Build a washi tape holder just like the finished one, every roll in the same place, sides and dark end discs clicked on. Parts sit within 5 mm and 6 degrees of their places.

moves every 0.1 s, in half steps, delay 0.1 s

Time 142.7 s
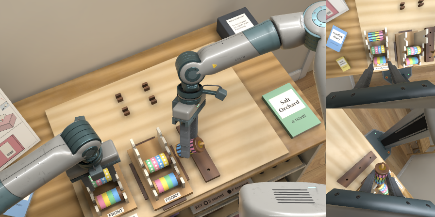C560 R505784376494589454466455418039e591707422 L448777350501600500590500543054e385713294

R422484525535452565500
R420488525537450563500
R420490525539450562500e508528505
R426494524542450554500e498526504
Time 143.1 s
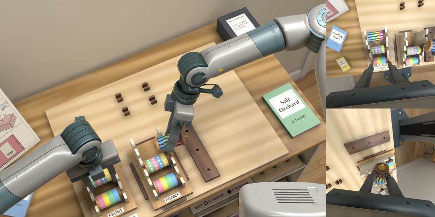C560 R490781381470590467510469405039e593710423 L448777351501600500590500543054e385713294

R434500520540456544500e484518501
R446506516528470526500e474516500
R461510511e472516500
R477508506
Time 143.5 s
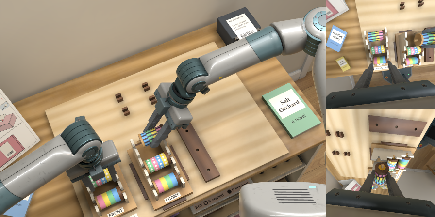C560 R478782385453585477541498409039e591713423 L448778350500600500590500543054e385713294

R490508503
hold
hold
hold
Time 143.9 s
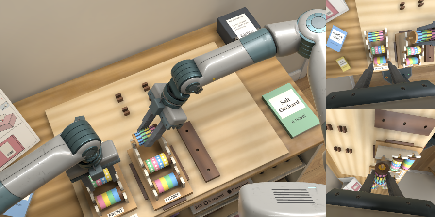C560 R474783386452585477543500410039e588715423 L448777351501600500590500543054e385713294

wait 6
R502500498502500498500
R502504498502502496500
R502510496
R502514496
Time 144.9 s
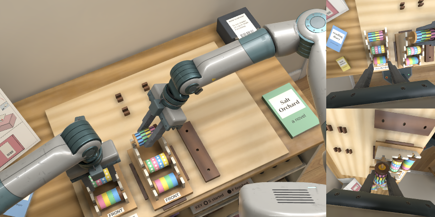C560 R474784386453586478542500409039e588714423 L448777351501600500590500543054e385713294

R502518496500500502500
R502518498498500504500
R502522498497500506500
R502522498497500508500
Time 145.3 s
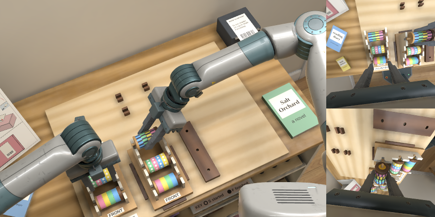C560 R474787386452585478542500409039e587716423 L448777350501600500590500543054e385713294

R502524498497500506500
R504524500
R502522500
R502518500
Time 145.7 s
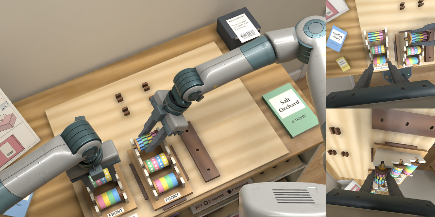C560 R474792386450583476542500409039e589721423 L448777351501600500590500543054e385713294

R502512498
R504508498
hold
hold
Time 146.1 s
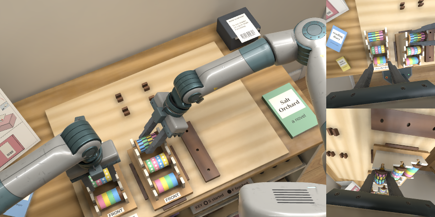C560 R474795386450583477542500409039e589723423 L448777351501600500590500543054e385713294

hold
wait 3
R502498498500500502510
R502498498500500502508
hold
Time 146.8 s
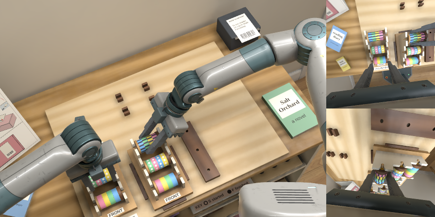C560 R474795386450583477542500409049e589723423 L448777351501600500590500543054e385713294

R502498498500500500500
R500490498
R500476498
R502450500
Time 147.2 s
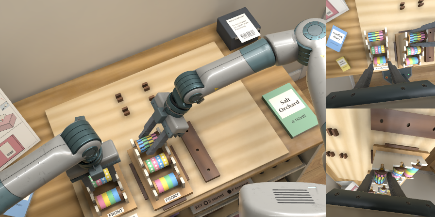C560 R474795386450583476542500409047e589723423 L448777351501600500590500543054e385713294

R506420501e508454499
R510394503500500500505e514438497
R514380505e517428493
R520380506
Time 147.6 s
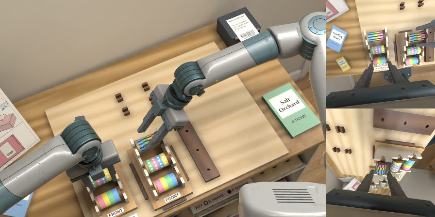C560 R475782386450583477542500409052e591715423 L448777351501600500590500543054e385713294

R523388508
R523406508
R519434508
R514462505
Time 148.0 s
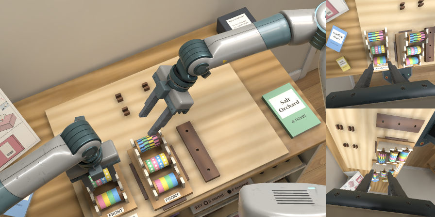C560 R478762388450583477542500409052e596704422 L448777350501600500590500543054e385713294

R508486503
hold
hold
hold
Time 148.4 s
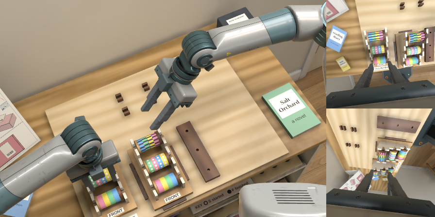C560 R480758389450583476542500409052e597703421 L448777351501600500590500543054e385713294

hold
hold
hold
hold
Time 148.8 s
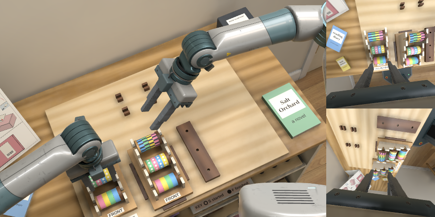C560 R480758389450583476542500409052e597703421 L448777351501600500590500543054e385713294

hold
hold
hold
hold
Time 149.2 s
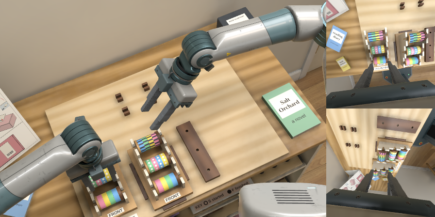C560 R480758389450583476542500409052e597703421 L448777351501600500590500543054e385713294

done
